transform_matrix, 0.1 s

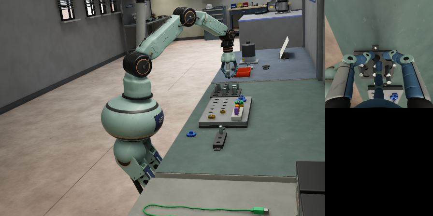R 395 468 66, 0 -1 -100, 85 -52 1, 21, tips 0 -19 146, 16 9 145, -15 9 145. Base. Camera 627 -1763 572, -28 92 -29, 96 26 -11
matrix: 0.523 0.852 -0.002 0.395 0.852 -0.523 -0.014 0.468 -0.013 0.005 -1.000 0.066; gripper: 0.021; thumb: 0.000 -0.019 0.146; index: 0.016 0.009 0.145; middle: -0.015 0.009 0.145
base: 0.000 0.000 0.000

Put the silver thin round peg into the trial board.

matrix: 0.399 0.917 -0.009 0.416 0.917 -0.399 -0.012 0.447 -0.014 -0.003 -1.000 0.067; thumb: 0.000 -0.020 0.146; index: 0.017 0.010 0.146; middle: -0.017 0.010 0.146
